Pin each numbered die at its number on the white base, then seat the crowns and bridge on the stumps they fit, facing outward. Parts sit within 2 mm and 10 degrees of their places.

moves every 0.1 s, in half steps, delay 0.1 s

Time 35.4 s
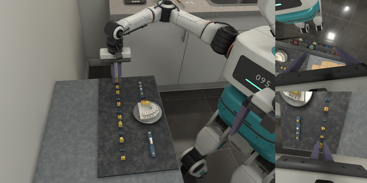C544 R480668445500600500401500487014e536604496 L580623325500600500551500414128e628575271

R541438456500466500500
R557452441501464498500
R566472434501464498500
R569488431499462498500
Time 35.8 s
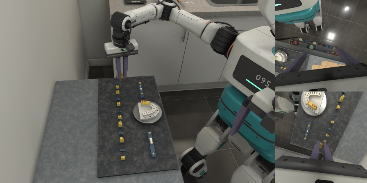C544 R491656435500600501408500462014e534601494 L580623325500600500551500414128e628575271

R570496429498462499500
R570500429499464498500e483480478
R572502428499464498500e478476469
R570502429499464498500e474482464
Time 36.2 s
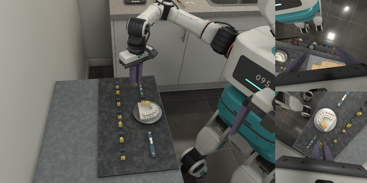C544 R506655419500600501422500437014e530597488 L580623325500600500551500414128e628575271

R567508432499464498500
R561516438499466498500
R542526458498476499500
R521532479498486499500
